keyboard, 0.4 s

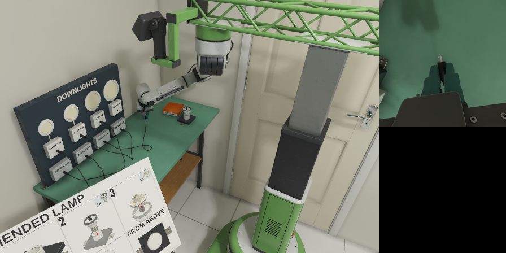R -258 885 1438, -7 94 33, 98 0 21, 11. Base. Camera 961, 1 55 83, 100 -2 0

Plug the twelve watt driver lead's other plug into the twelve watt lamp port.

> d5 r77 s31 k1 q21 x11
